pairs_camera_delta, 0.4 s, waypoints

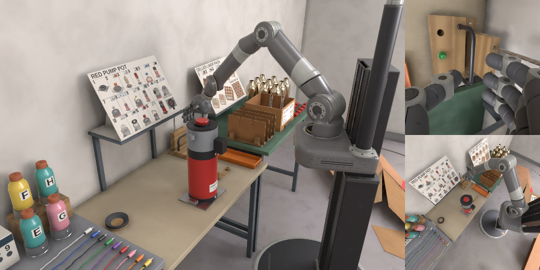R -55 -79 1869, -42 67 61, -73 -65 20, 30, tips 0 -27 177, 30 27 179, 0 26 179, -30 27 179. Base. Camera 930, -1 -91 -42

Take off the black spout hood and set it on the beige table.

position x=+0 y=+0 z=+0 grip=+123 thumb thumb_x=+0 thumb_y=-65 thumb_z=-1 index index_x=+0 index_y=+96 index_z=-21 middle middle_x=+0 middle_y=+65 middle_z=-1 ring ring_x=+0 ring_y=+95 ring_z=-21 | base forward=+0 left=+0 turn_left=+0.0
